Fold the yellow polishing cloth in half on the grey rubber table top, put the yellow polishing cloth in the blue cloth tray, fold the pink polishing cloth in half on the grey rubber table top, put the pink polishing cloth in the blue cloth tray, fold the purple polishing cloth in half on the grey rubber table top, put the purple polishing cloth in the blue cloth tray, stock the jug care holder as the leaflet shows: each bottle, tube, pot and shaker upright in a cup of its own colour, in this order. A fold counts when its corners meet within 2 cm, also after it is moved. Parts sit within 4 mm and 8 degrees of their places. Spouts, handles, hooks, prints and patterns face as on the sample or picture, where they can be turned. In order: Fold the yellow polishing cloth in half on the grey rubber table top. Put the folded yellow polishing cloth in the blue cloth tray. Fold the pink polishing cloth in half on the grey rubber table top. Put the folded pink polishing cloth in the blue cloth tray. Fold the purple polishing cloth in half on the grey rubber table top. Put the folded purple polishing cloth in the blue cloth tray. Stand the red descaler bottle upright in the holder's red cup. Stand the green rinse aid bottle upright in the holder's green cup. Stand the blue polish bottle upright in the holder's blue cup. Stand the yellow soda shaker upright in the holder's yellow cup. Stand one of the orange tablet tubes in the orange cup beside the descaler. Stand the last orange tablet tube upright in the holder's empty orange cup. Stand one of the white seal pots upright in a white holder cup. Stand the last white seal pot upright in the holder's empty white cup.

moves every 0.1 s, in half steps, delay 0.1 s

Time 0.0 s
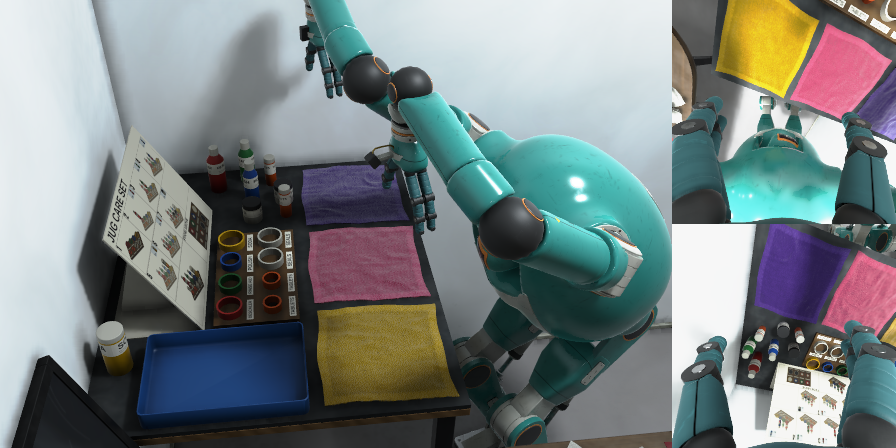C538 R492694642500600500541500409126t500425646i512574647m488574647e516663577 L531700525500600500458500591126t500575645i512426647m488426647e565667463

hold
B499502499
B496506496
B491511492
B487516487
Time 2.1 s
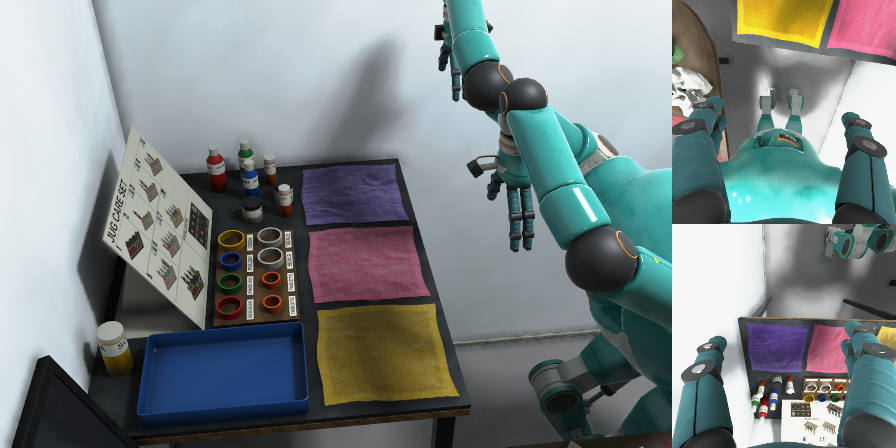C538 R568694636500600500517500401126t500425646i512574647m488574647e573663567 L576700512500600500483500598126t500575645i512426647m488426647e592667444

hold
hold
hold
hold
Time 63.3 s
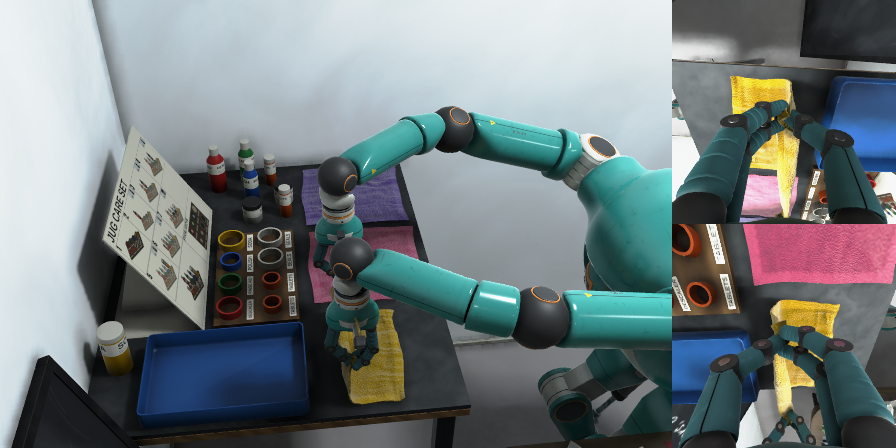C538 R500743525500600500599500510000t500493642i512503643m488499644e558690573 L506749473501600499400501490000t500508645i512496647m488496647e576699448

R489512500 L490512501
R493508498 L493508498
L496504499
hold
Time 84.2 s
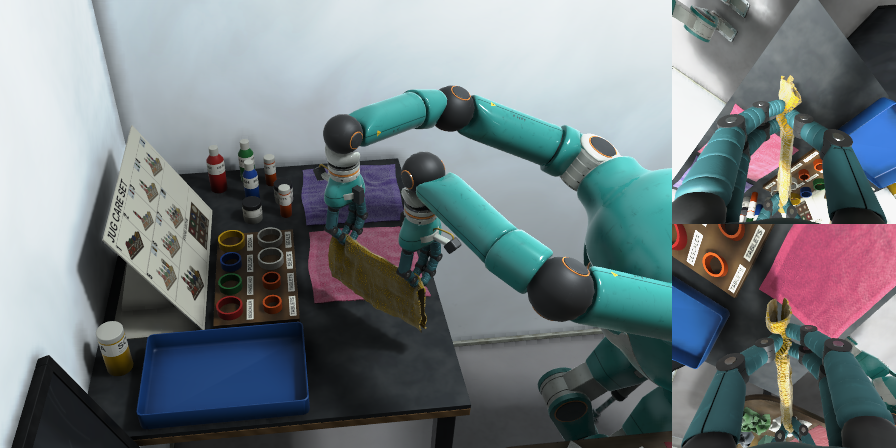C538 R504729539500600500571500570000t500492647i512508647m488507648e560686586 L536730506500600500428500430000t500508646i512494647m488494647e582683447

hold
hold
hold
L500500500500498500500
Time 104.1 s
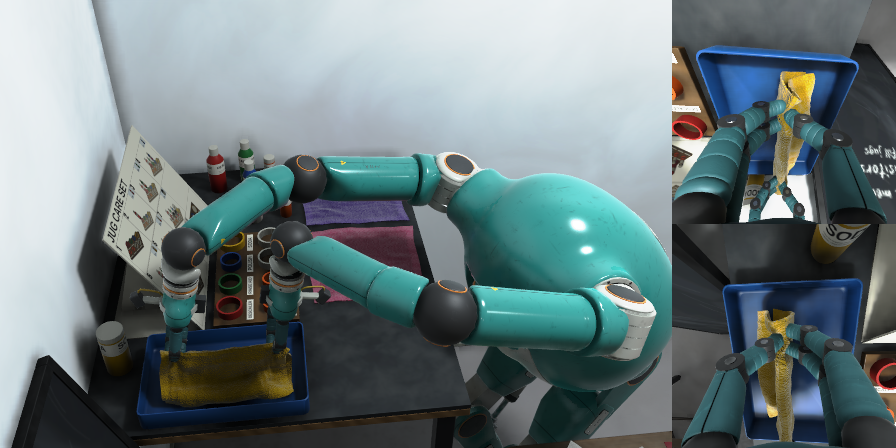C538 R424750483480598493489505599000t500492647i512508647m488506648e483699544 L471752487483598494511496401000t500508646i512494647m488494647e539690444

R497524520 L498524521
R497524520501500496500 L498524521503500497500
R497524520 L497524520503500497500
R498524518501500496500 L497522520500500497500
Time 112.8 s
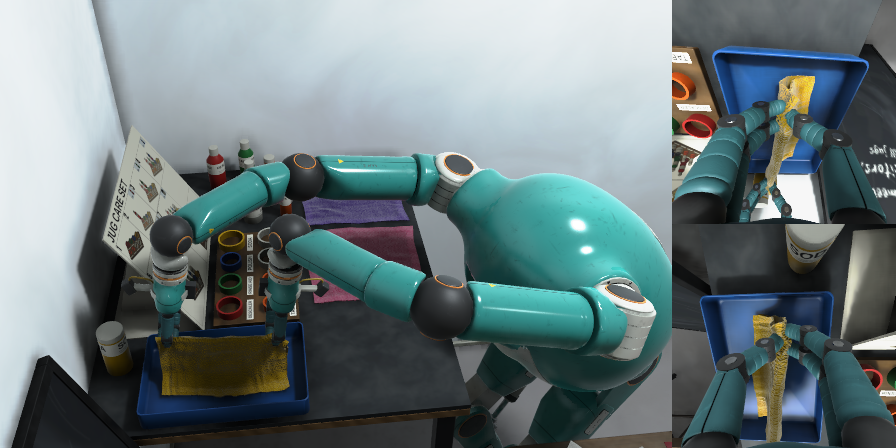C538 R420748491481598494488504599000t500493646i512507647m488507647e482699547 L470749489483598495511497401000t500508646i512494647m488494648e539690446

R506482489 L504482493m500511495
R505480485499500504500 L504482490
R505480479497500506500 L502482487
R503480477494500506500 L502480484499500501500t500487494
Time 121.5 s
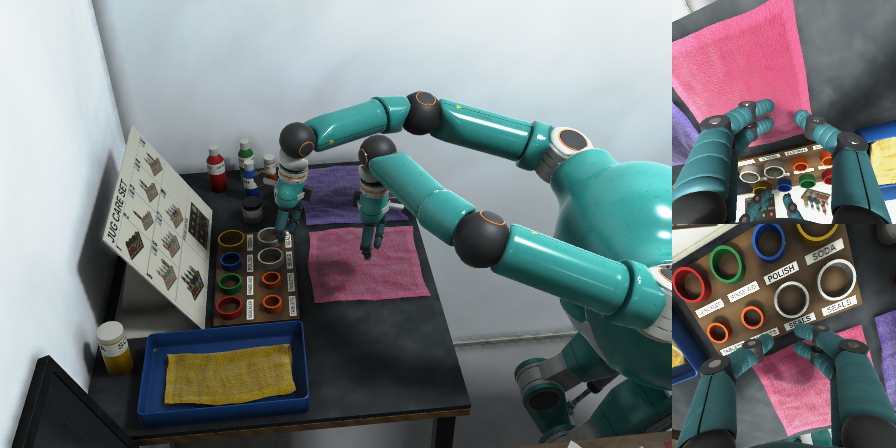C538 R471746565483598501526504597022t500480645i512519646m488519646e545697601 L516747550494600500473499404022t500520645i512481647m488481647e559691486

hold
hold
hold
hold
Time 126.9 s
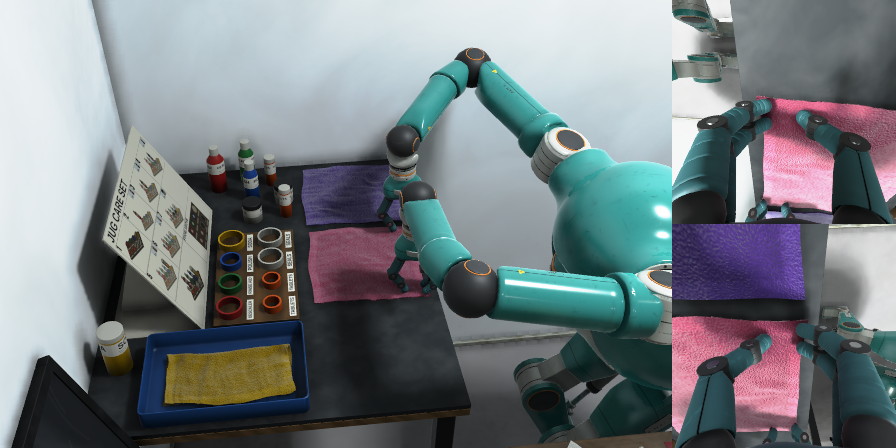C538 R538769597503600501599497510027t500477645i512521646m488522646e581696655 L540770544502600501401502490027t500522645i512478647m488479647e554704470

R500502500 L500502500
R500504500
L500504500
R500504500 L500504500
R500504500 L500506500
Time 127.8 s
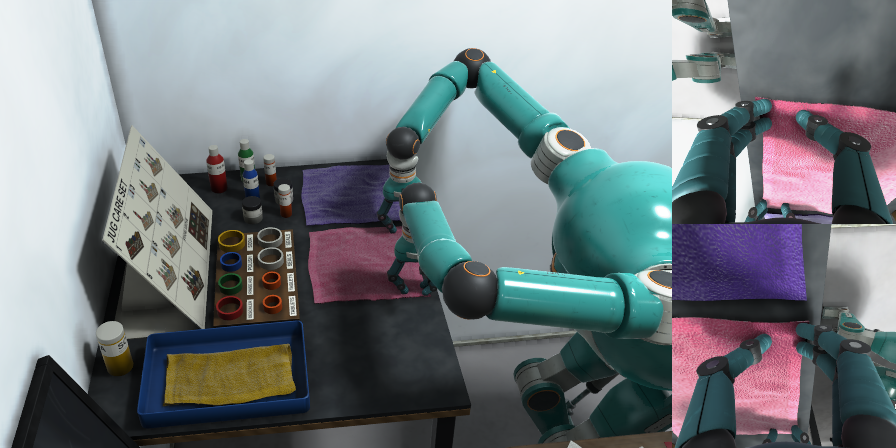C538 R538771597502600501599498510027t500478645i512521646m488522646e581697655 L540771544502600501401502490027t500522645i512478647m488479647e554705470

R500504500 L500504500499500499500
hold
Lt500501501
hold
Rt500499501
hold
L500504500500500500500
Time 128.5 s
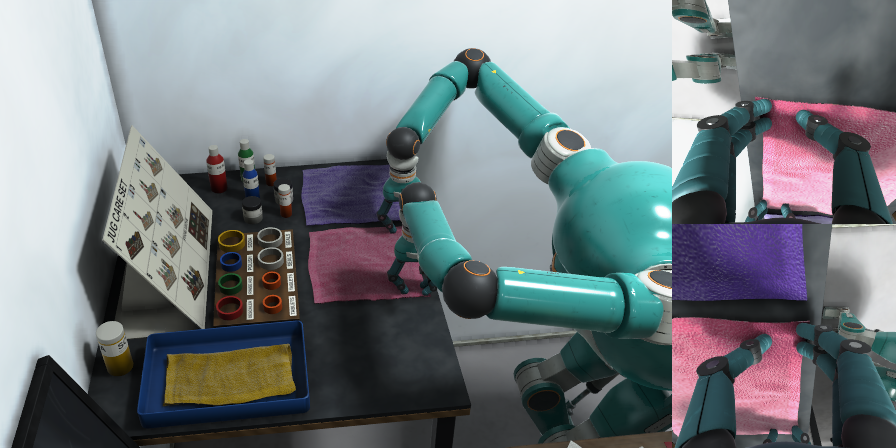C538 R538771597502600501599498510027t500478645i512521646m488522646e581697655 L540771544502600500401502490027t500522646i512478647m488479647e554705471

R500502500500500500500 L500504500500500503500
L500504500500500503500m500499499
L500504500500500503500
R500504500500500500500
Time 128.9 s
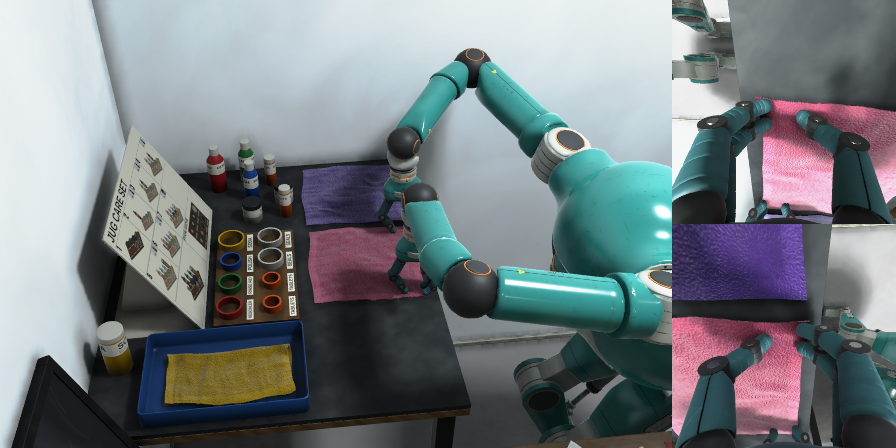C538 R538771597502600501599498510027t500478646i512521646m488522646e581697655 L540771544500600500401500490027t500522646i512479646m488479646e554704471

hold
Lm500500501
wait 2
Rt500505500i500496500m500495500 Lt500495500i500505500m500504500
R497502500 L496502499m500505500
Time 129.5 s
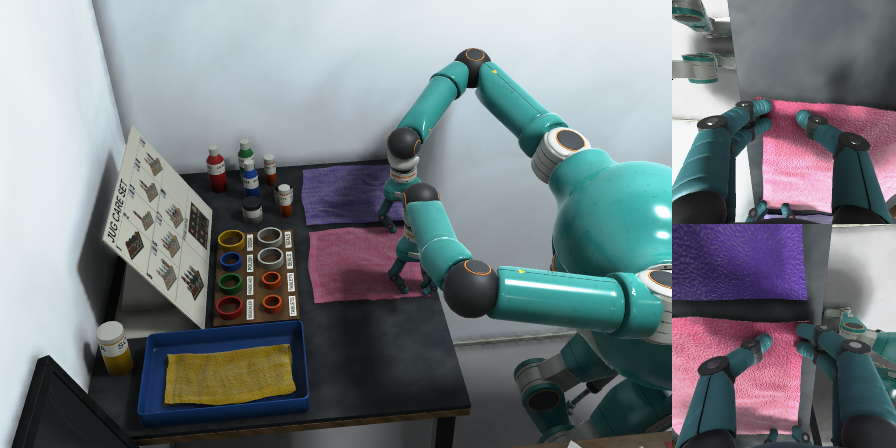C538 R538771597501600501599499510027t500478646i512521646m488522646e581697655 L540771544499600500401499490027t500522646i512479646m488479646e554704471

R494502500t500505500i500496500 L493504498t500494500
R494502500t500506500i500495500m500495500 L493504498t500493499i500505500m500505500
R494502500t500506500i500495500m500495500 L494502500t500494499i500505500m500505500
R494504500t500506500i500495500m500495500 L494504500t500494500i500505500m500505500
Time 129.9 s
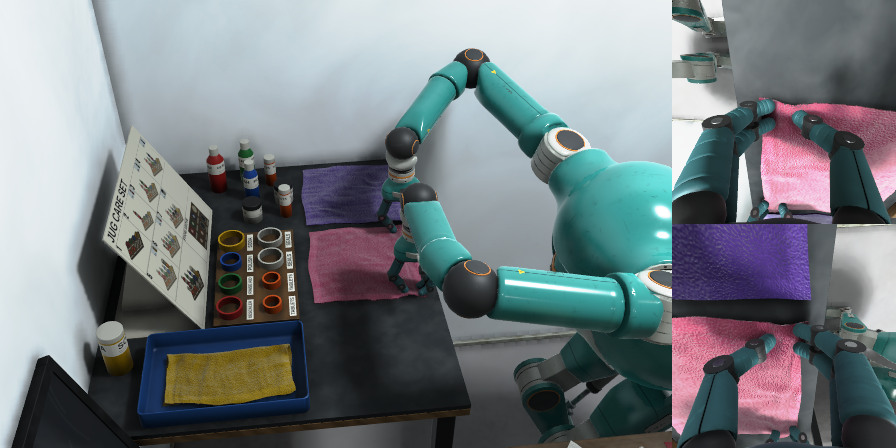C538 R537771597501600501599499510017t500483646i512517647m488517647e581697655 L539771544499600500401499490017t500517646i512483647m488484647e554704471

R494504500t500506499i500495500m500495500 L493504498t500495500i500506500m500505500
R494502500t500506499i500495500m500495500 L490504498t500495500i500502499m500505500
R494502500t500506500i500495500m500494500 Lt500494500m500505500
Rt500506500i500494500m500494500 L493504498t500494500m500506500
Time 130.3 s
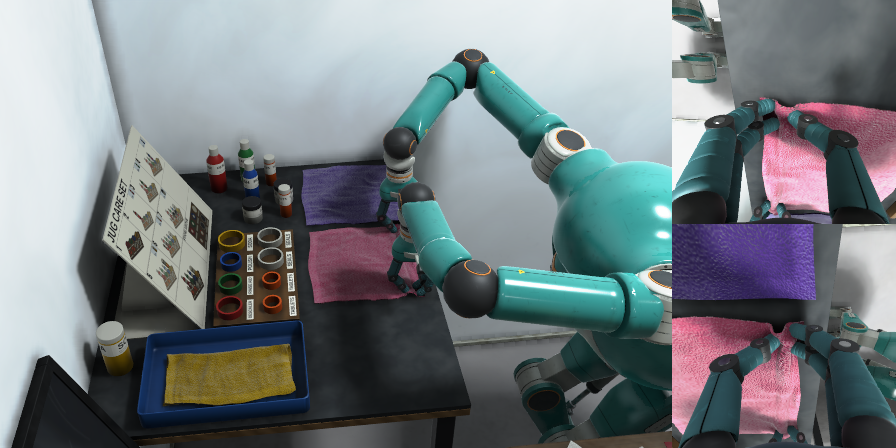C538 R535771597502600501599498510007t500488646i512512647m488513647e580697654 L538771544500600500401500490009t500512646i512482648m488489647e554704471

R497504500t500506500i500494500m500493500 Lt500494499i500503499m500506500
R497504500t500507500i500494500m500497499 Lt500493499i500502499m500506499
Rt500507499i500494499 Lt500497499m500506499
R497502500t500503499i500492499 Lt500498499m500507499
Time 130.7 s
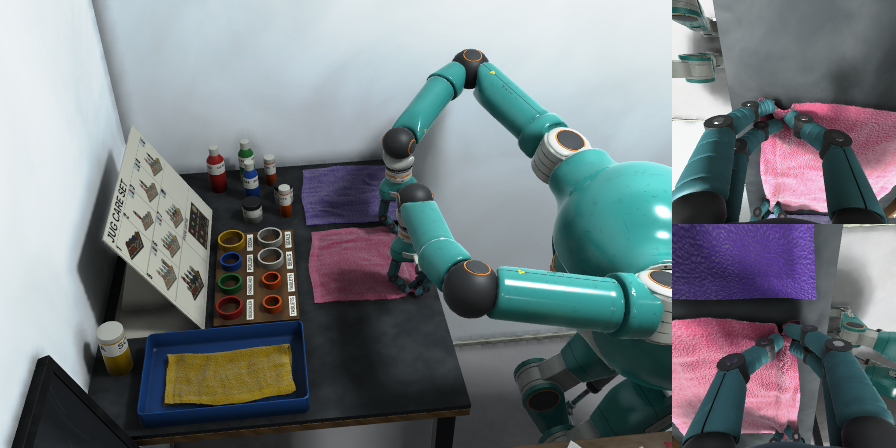C538 R535770597502600501599498510000t500493647i512509648m488512648e580697654 L537771544499600500401499490002t500508646i512484646m488493647e554704471

Rt500506497i500494498m500494498 Lt500499499
Rt500511495i500490496m500490497 Lt500493497i500503499m500504498
Rt500516492i500487494m500487495 L500502500t500488495i500506498m500507496
Rt500517491i500486493m500487494 Lt500485493i500509497m500510494
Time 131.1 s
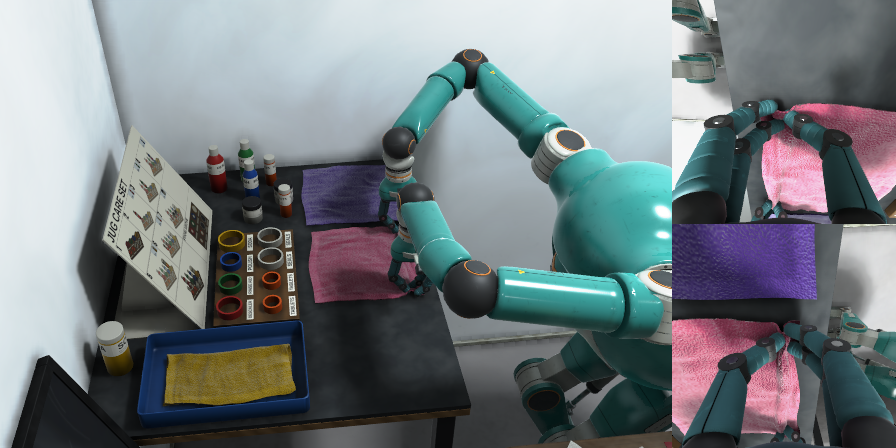C538 R535770597502600501599498510000t500493647i512508648m488510648e580697654 L537771544499600501401499490000t500506646i512486646m488495647e554704471

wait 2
Rm500487495 Lm500509496
Rt500516492 Lt500492496i500503499
L500496500
L499488501
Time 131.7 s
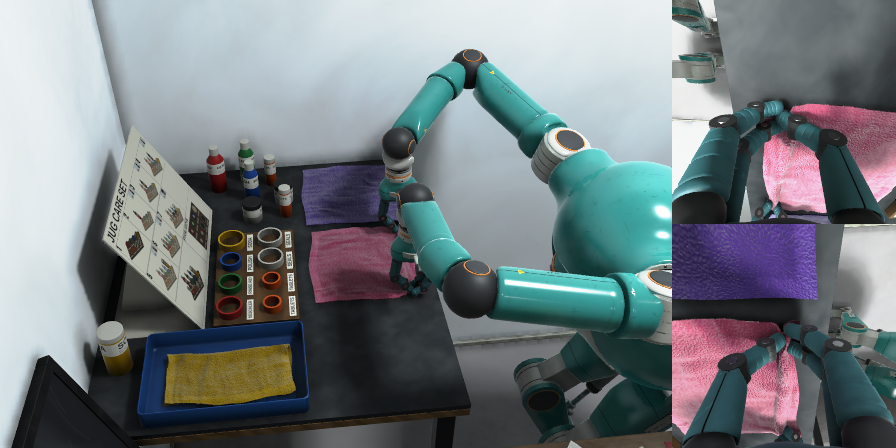C538 R535770597502600501599498510000t500494647i512508648m488510647e580697654 L538771544499600500401499490000t500500643i512491644m488497646e554704471

L499484501i500504499
L499482501
L499484501
L500488503
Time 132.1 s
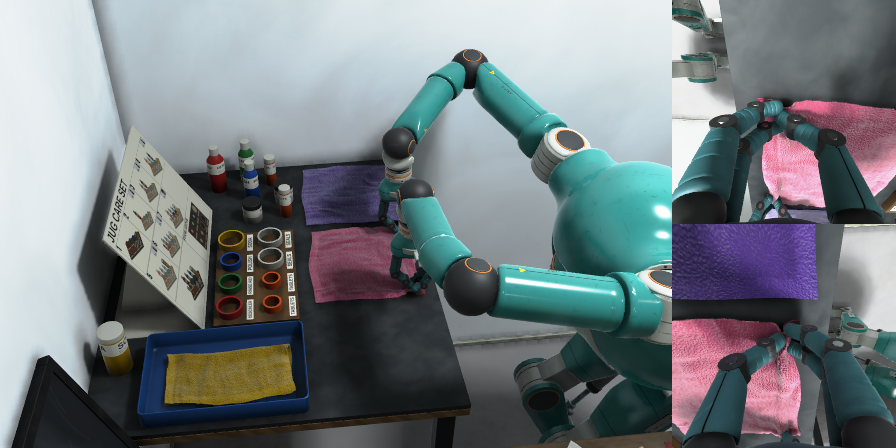C538 R535770597502600501599498510000t500494647i512508648m488510647e580697654 L537768544499600500401499490000t500499643i512491644m488498646e555703471

L501494501t500494496
L500498500
hold
Lt500500501i500499500m500503498
Lt500504501i500496501m500500501
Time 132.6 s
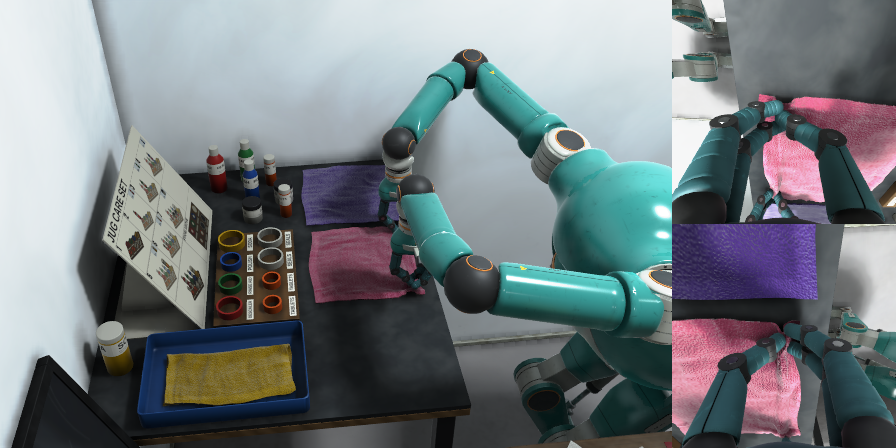C538 R535770597502600501599498510000t500494647i512508648m488510647e580697654 L537766544499600500401499490000t500499642i512491644m488498646e555702471

Lt500504501m500499500
Lt500504501
L500500503t500509501i500497501m500494500
L499502504t500517502i500493501m500485501
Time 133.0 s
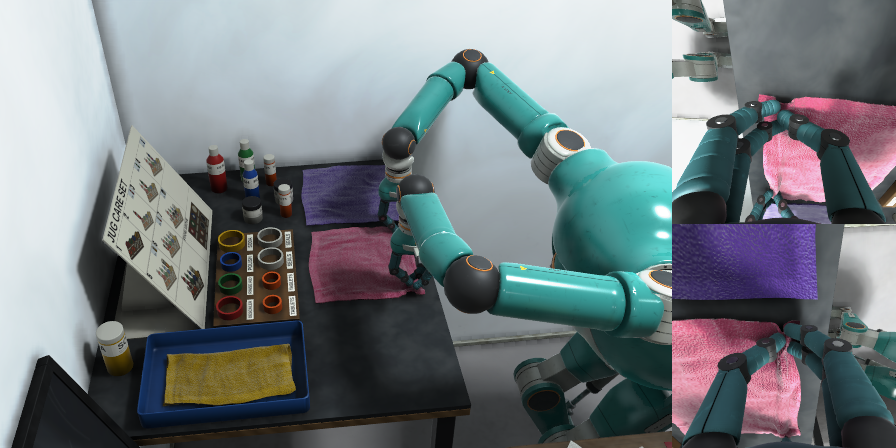C538 R535770597502600501599498510000t500494647i512508648m488510647e580697654 L537766544499600500401499490000t500501643i512488645m488497646e555702471

L497504506499500501500t500522502i500491501m500480501
hold
L499504501
L500506500
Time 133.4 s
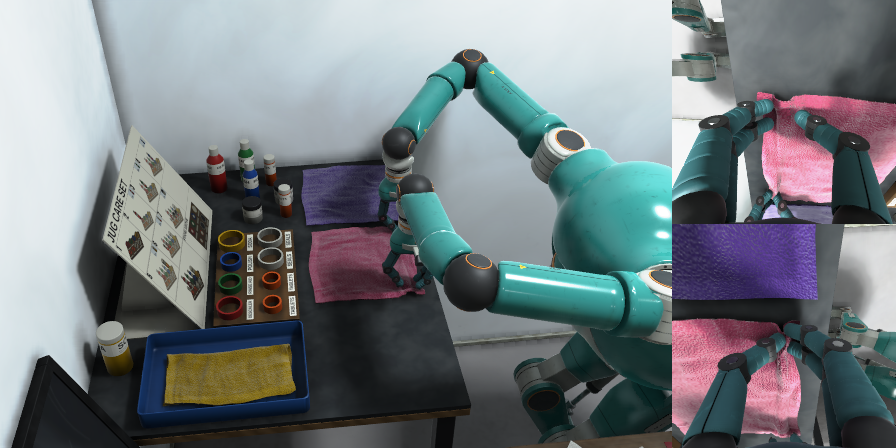C538 R535770597502600501599498510000t500494647i512508648m488510647e580697654 L537767545499600500401499490027t500523645i512479646m488479647e555702472

L500508500m500499500
L500508500
L499508501t500499500
L500506503t500499501m500501500
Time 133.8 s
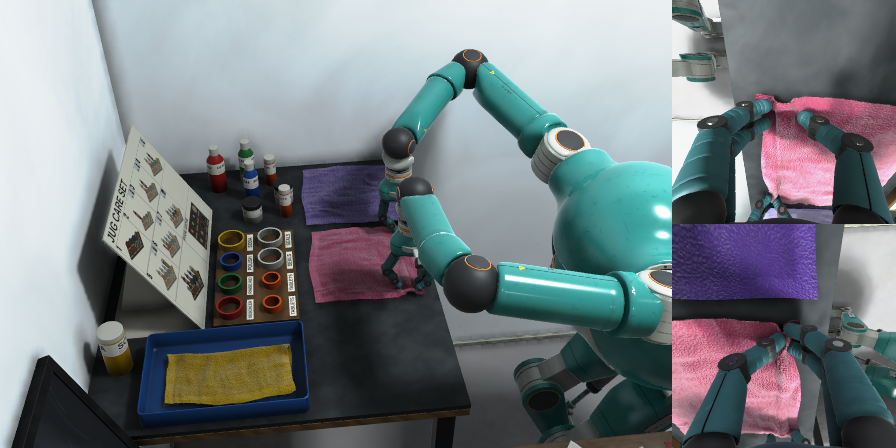C538 R535770597502600501599498510000t500494647i512508648m488510647e580697654 L537768545499600500401499490029t500524645i512479646m488478647e555703472

hold
L500502500
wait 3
L500502500
L500504500
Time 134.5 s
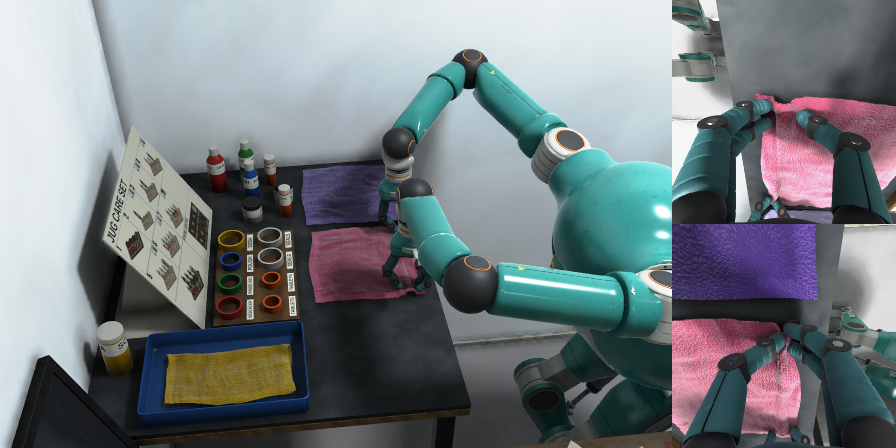C538 R535770597502600501599498510000t500494647i512508648m488510647e580697654 L537769545499600500401499490027t500523646i512479646m488478647e555703473

L500506500
L500506500
L500506500
L500504500
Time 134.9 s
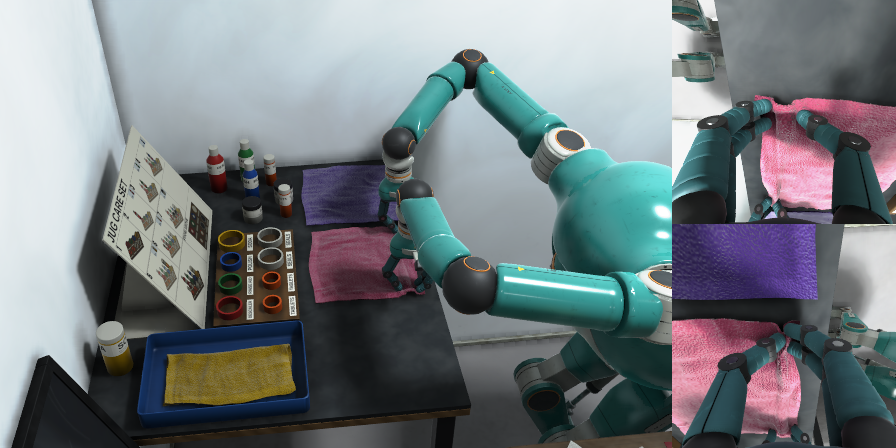C538 R535770597502600501599498510000t500494647i512508648m488510647e580697654 L537770545499600500401499490027t500523646i512479646m488478647e554704473

L500504500
L500506500
L500506500
L500506500
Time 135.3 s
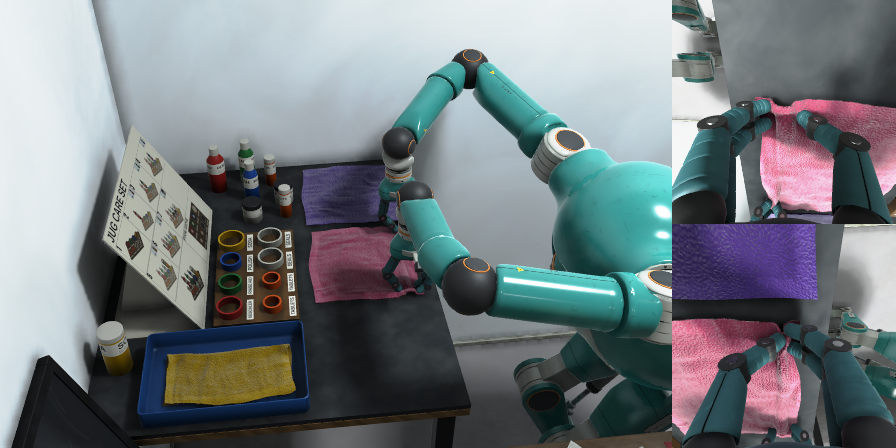C538 R535770597502600501599498510000t500494647i512508648m488510647e580697654 L537771545499600500401499490027t500523646i512479646m488479647e554705473

hold
R500500500 L500500500
hold
Lt500499499
hold
hold
Li500499501m500499500
Lt500501500
L499502499
L499504499
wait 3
L500504500
hold
hold
Lt500496500i500505500m500504500
L497504500
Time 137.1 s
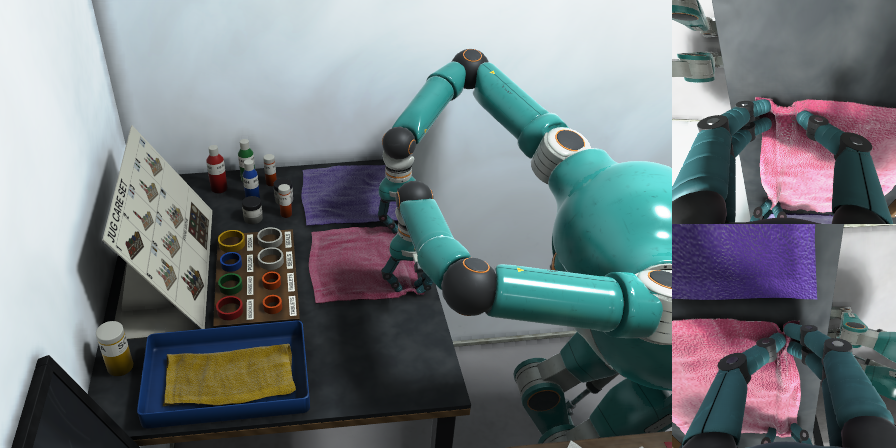C538 R535770597502600501599498510000t500494647i512508648m488510647e580697654 L537771545499600500401499490027t500523645i512479647m488478646e554705473

L496504499i500505500m500505500
Lt500496501i500506500m500505500
L493504498i500501499m500505500
Lt500496500m500505500
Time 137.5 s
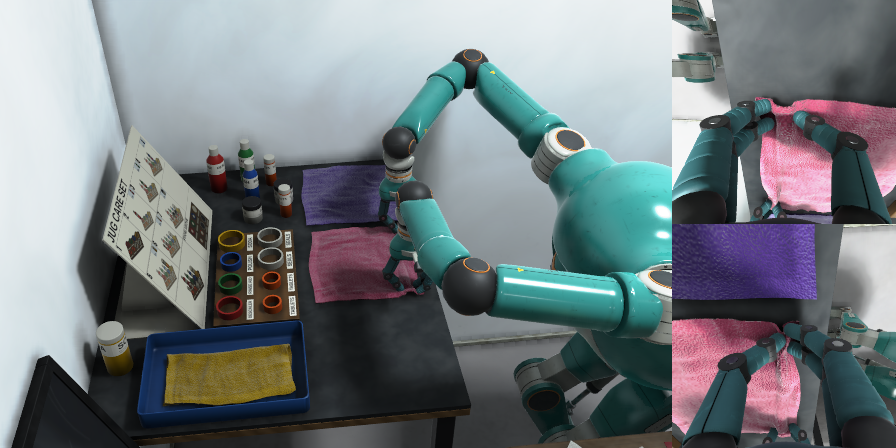C538 R535770597502600501599498510000t500494647i512508648m488510647e580697654 L537771545499600500401499490021t500519645i512480647m488482647e554705473

L493504498t500494500m500505500
L493502498t500494500m500506500
L493502498m500502499
Lt500494500
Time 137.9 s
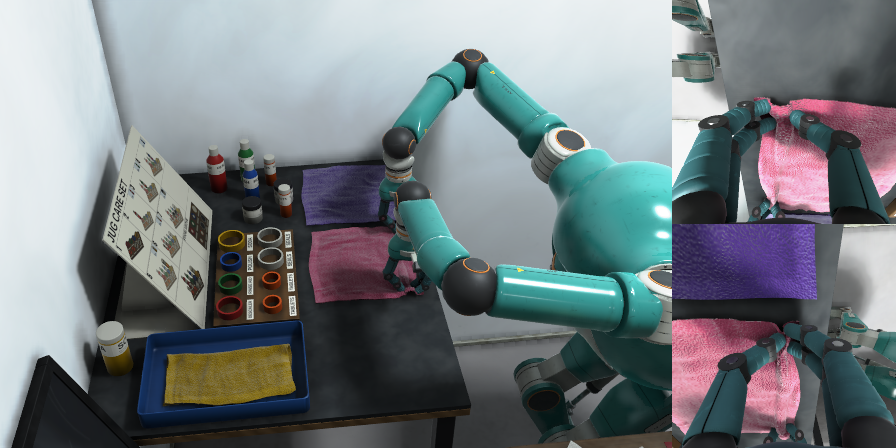C538 R535770597502600501599498510000t500494647i512508648m488510647e580697654 L536771545499600500400499490014t500513646i512480646m488484648e554705473

Lt500494500
hold
L500504500t500494499
Lt500493499
Lt500495498i500503500m500503499
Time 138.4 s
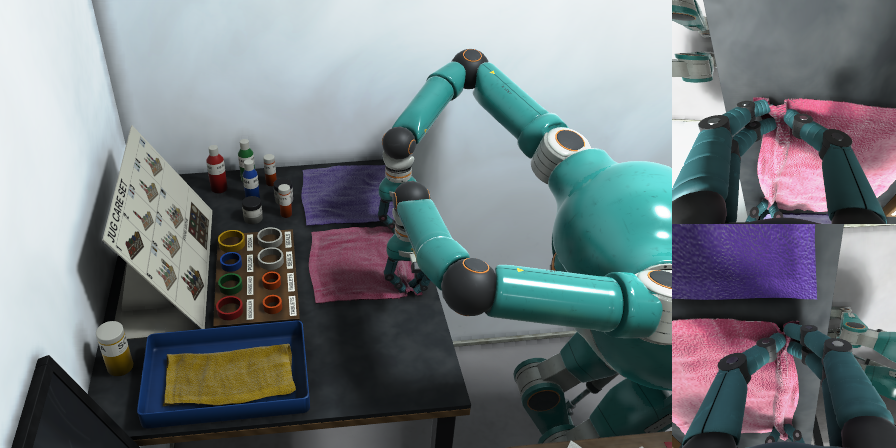C538 R535770597502600501599498510000t500494647i512508648m488510647e580697654 L535771545499600500401499490008t500507646i512480646m488485647e554705473

Lt500491495i500507498m500507497
L500502500t500488493i500511497m500511496
hold
Lm500510497
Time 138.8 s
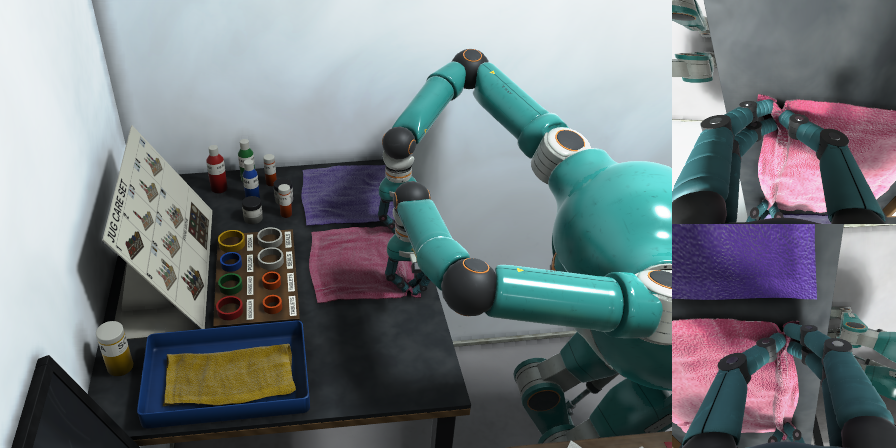C538 R535770597502600501599498510000t500494647i512508648m488510647e580697654 L535771545499600500401499490000t500502644i512484645m488486646e554705473

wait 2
R497494500 L499492501
R494484500 L497482500
R490472498 L494472500
R489462497 L490462498
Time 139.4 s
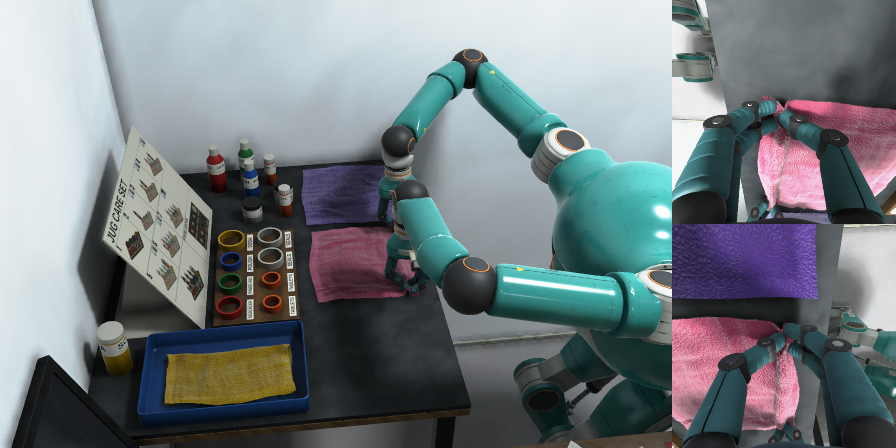C538 R534768597502600501599498510000t500494647i512508648m488509647e580696654 L535769545499600500401499490000t500502644i512485645m488487646e555703473

R486452497499500501500 L489450497
R484444498500500503500 L489442497
R486438497 L489436497
R485434493 L489434494
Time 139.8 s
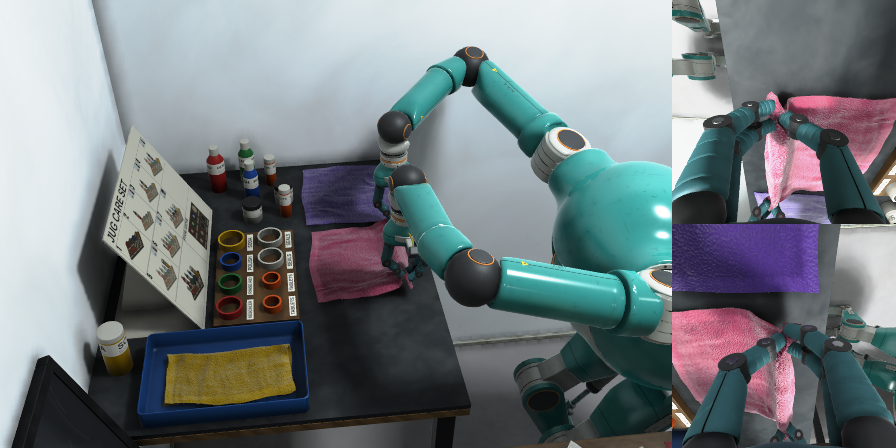C538 R531757596500600500599500510000t500494647i512508648m488509647e579694653 L533757544499600500401499490000t500502644i512485645m488487646e556697473

R485434490 L489432491
R485434487500500500500 L490432490
R485432487e488476481 L492434486
R486434483e486476480 L493434481
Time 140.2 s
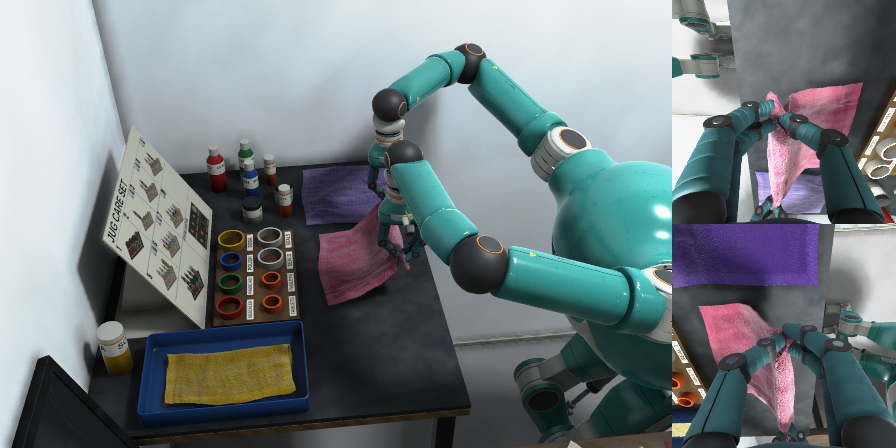C538 R528742594500600500599500510000t500494647i512508648m488509647e577690649 L530742542499600500401499490000t500502644i512485645m488487646e558691472

R490436479e485478479 L495434480
R493438476500500500500e485476476 L496438479
R496440473 L498442472
R498444469 L501444466
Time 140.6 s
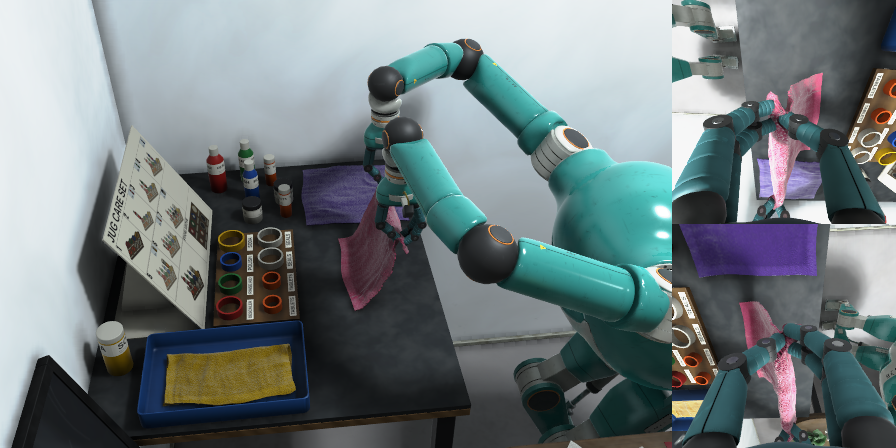C538 R526728589500600500599500510000t500494647i512508648m488509647e573685644 L529728538499600500401499490000t500502644i512485645m488487646e560684470

R501446458 L501444458
R502448451 L501448452
R502452445 L504454446
R505462442 L505462442
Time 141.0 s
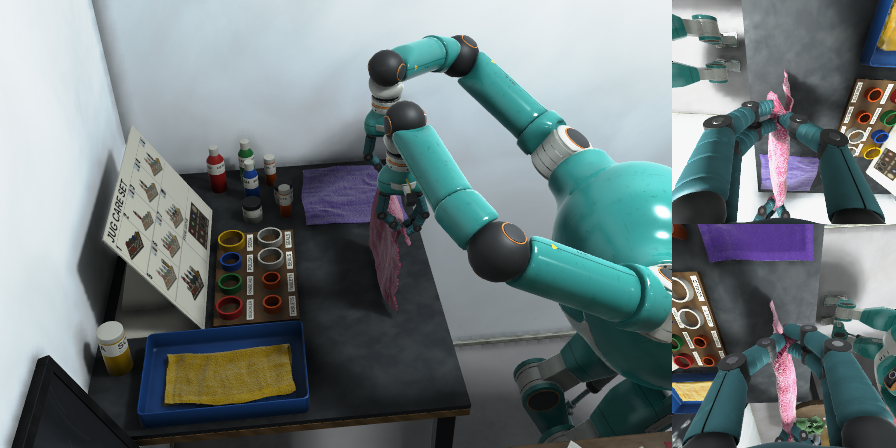C538 R526717581500600500599500510000t500494647i512508648m488509647e570681638 L529718529499600500401499490000t500502644i512485645m488487646e563680465

R505474439 L507472441
R507484441e484478460 L508484439
R510488441e487478460 L508490439
R510492441 L510492441e522490448
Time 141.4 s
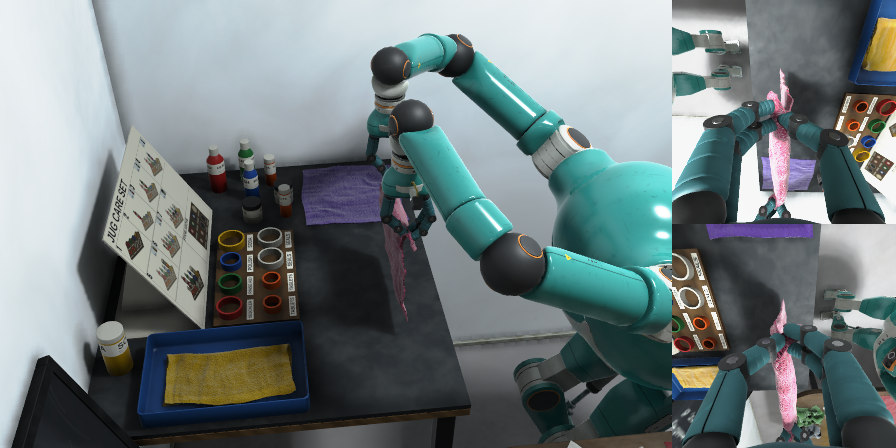C538 R527711568500600500599500510000t500494647i512508648m488509647e565676628 L531711516499600500401499490000t500502644i512485645m488487646e565678454

R509496446 L511496448e528484451
R511496454 L509496455e523488461
R509498466 L506498466e513498471
R505500479 L506500477e509500480
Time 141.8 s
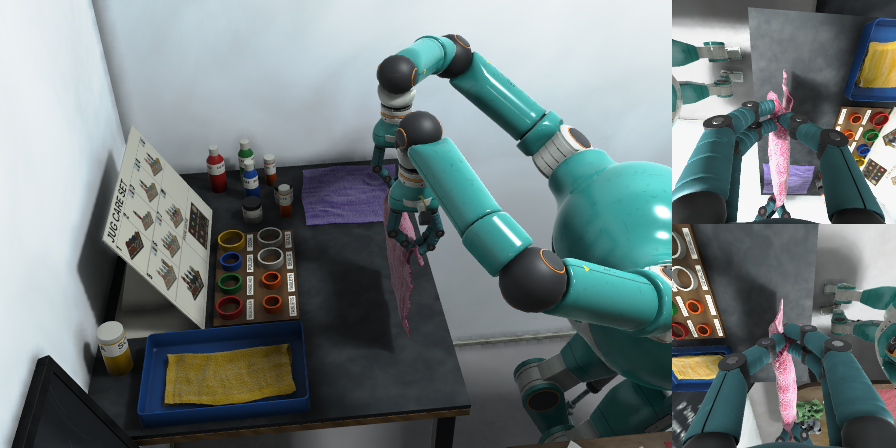C538 R530709556500600501599500510000t500494646i512508648m488509647e562672619 L533710504499600500401499490000t500502644i512485645m488487646e571676443

R500500489 L503500489
hold
R500500500
hold
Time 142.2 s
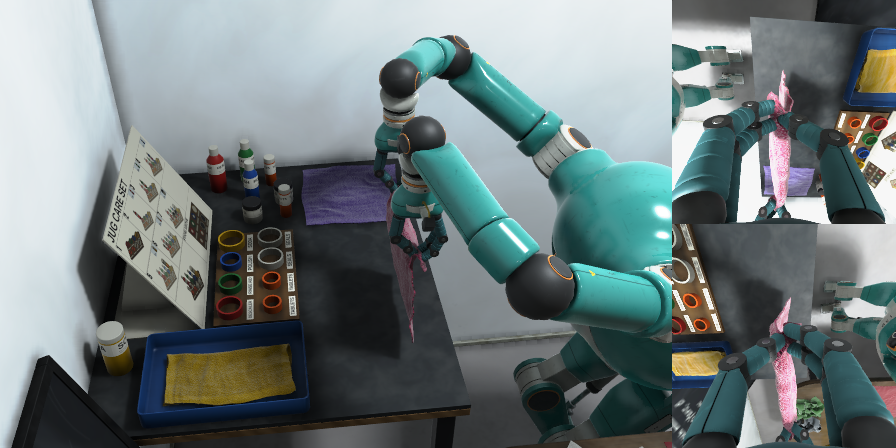C538 R530709553500600500599500510000t500494646i512508648m488509647e561672618 L534710501499600500401499490000t500502644i512485645m488487646e572676441

hold
hold
hold
hold
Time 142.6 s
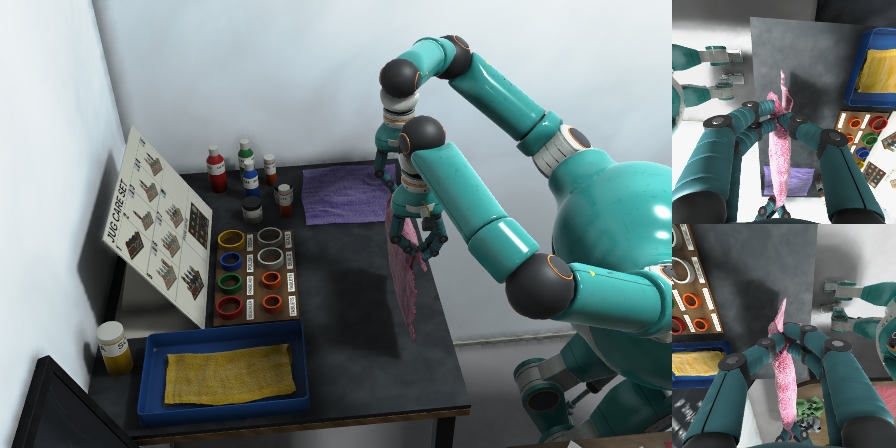C538 R530709553500600500599500510000t500494646i512508648m488509647e561672618 L534710502499600500401499490000t500502644i512485645m488487646e572676441

hold
hold
hold
hold
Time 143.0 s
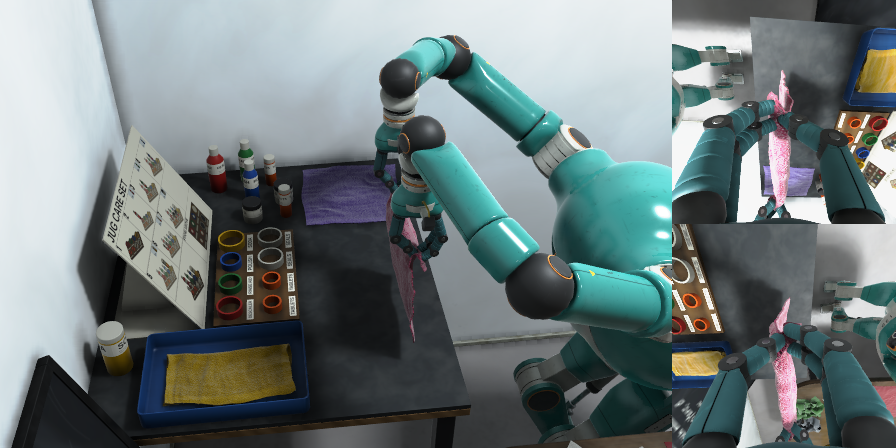C538 R530709553500600500599500510000t500494646i512508648m488509647e561672618 L534710502499600500401499490000t500502644i512485645m488487646e572676441

hold
hold
hold
hold
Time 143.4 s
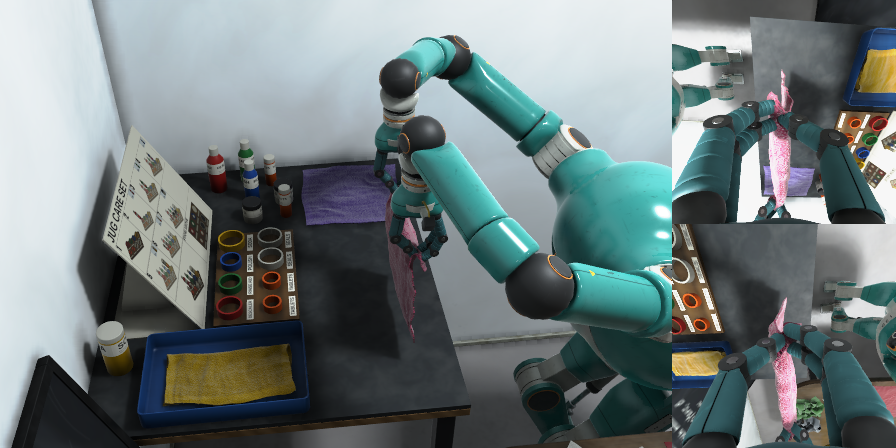C538 R530709553500600500599500510000t500494646i512508648m488509647e561672618 L534710502499600500401499490000t500502644i512485645m488487646e572676441

hold
hold
hold
hold
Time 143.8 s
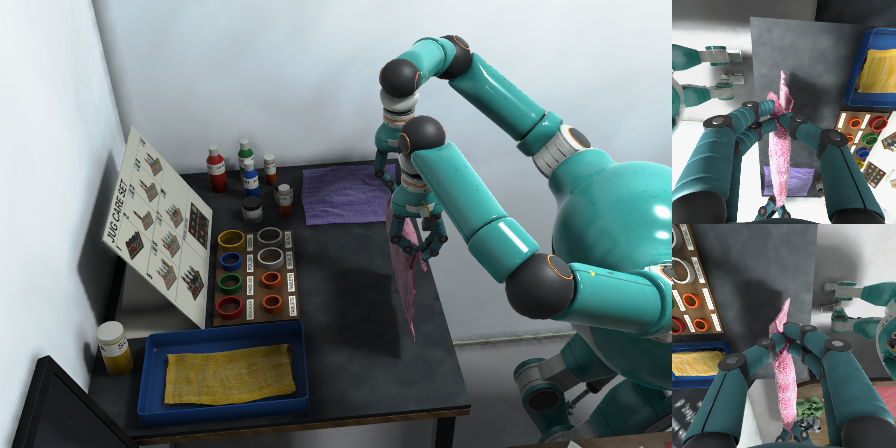C538 R530709553500600500599500510000t500494646i512508648m488509647e561672618 L534710502499600500401499490000t500502644i512485645m488487646e572676441

hold
hold
hold
hold
R500504500 L500506500
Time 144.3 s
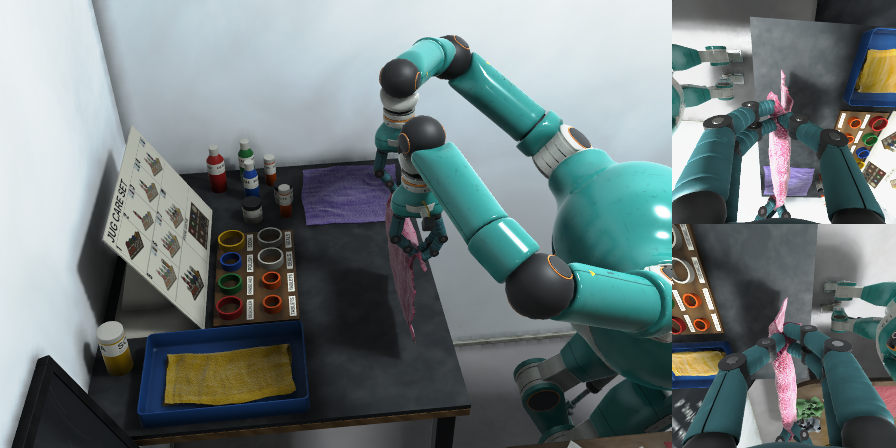C538 R530709553500600500599500510000t500494646i512508648m488509647e561672618 L534710502499600500401499490000t500502644i512485645m488487646e572676441

R500510500 L500512500
R500518500 L499518499500498497500
R499524501 L497524500
R499528501 L494528500
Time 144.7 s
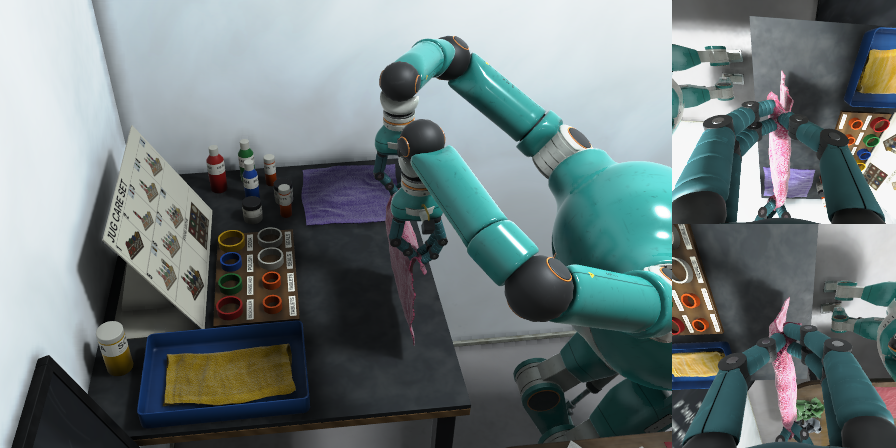C538 R530712553500600500599500510000t500494646i512508648m488509647e561673619 L534713501500600500401500489000t500502644i512485645m488487646e571678441

R497530500 L492530500
R490532498 L487532498
R482530498 L482532498
R475528497 L475528497
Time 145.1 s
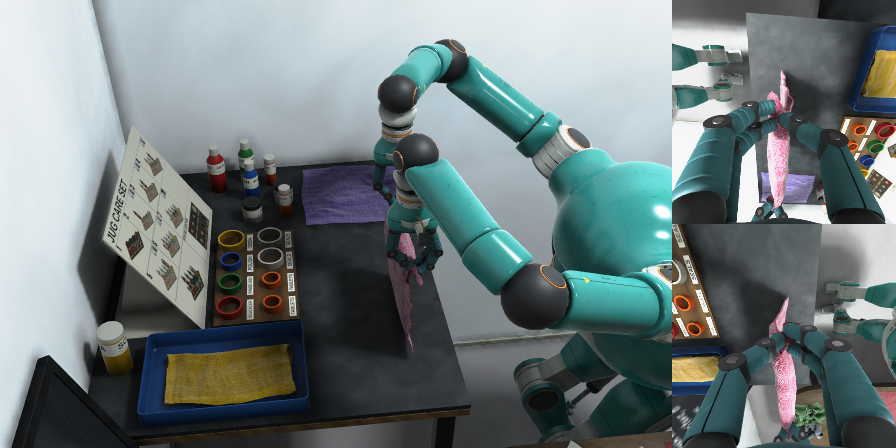C538 R529718554500600500599500510000t500494646i512508648m488509647e560675620 L532719501500600500401500489000t500502644i512485645m488487646e570680440

R472528497 L470528498
R466528497 L468526498
R463528497 L466526497
R463526497 L463526497
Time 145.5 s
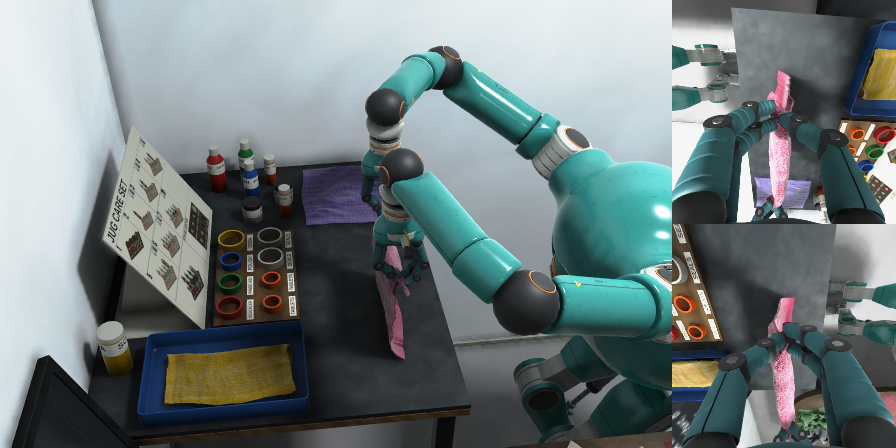C538 R523724553500600500599500510000t500494646i512508648m488509647e557679618 L526725501500600500401500489000t500502644i512485645m488487646e567684441

R463526497 L463526497
R465526495 L466528497
R468528495e490508487 L468528495
R469528497 L469526497
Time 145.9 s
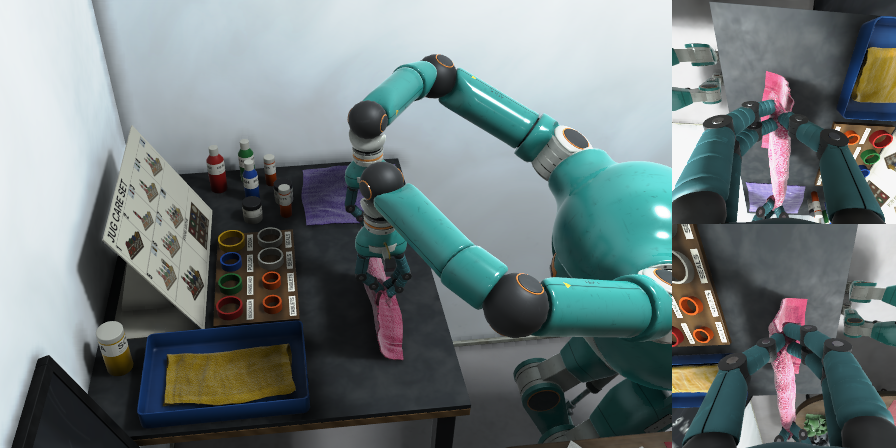C538 R515730552500600500599500510000t500494646i512508648m488509647e554682615 L518731500501600500401501489000t500502644i512485645m488487646e565687444

R470528498499500501500 L470526498
R470528498 L470528498
R470526498 L470528498
R472528497 L470528498
